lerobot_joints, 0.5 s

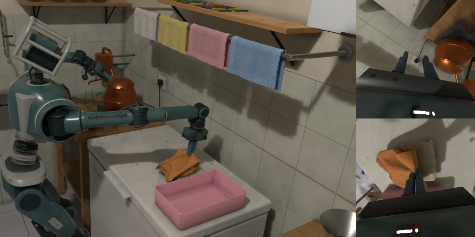R joints 96 23 -113 24 -69 96 -89, 608 -352 119, -16 0 -99, 99 -2 -16, 5. L joints 144 79 -122 130 -105 65 -104, 464 299 295, 76 -8 -65, -19 92 -33, 38. Torso joints 390. Base. Camera -292 -1583 927, 51 77 -39, 85 -52 8
{"right_j1.pos": 95.7, "right_j2.pos": 23.0, "right_j3.pos": -112.7, "right_j4.pos": 24.5, "right_j5.pos": -69.0, "right_j6.pos": 95.9, "right_j7.pos": -89.0, "right_grip.pos": 4, "left_j1.pos": 144.0, "left_j2.pos": 78.9, "left_j3.pos": -122.2, "left_j4.pos": 130.2, "left_j5.pos": -105.4, "left_j6.pos": 64.9, "left_j7.pos": -104.5, "left_grip.pos": 35, "t1.pos": 390.0, "forward.pos": 0.0, "left.pos": 0.0, "turn_left.pos": 0.0}

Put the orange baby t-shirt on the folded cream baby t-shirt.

{"right_j1.pos": 92.5, "right_j2.pos": 22.2, "right_j3.pos": -111.8, "right_j4.pos": 22.6, "right_j5.pos": -69.8, "right_j6.pos": 88.1, "right_j7.pos": -89.9, "right_grip.pos": 6, "left_j1.pos": 144.0, "left_j2.pos": 78.9, "left_j3.pos": -122.2, "left_j4.pos": 130.3, "left_j5.pos": -105.4, "left_j6.pos": 64.9, "left_j7.pos": -104.5, "left_grip.pos": 35, "t1.pos": 390.0, "forward.pos": 0.0, "left.pos": 0.0, "turn_left.pos": 0.0}
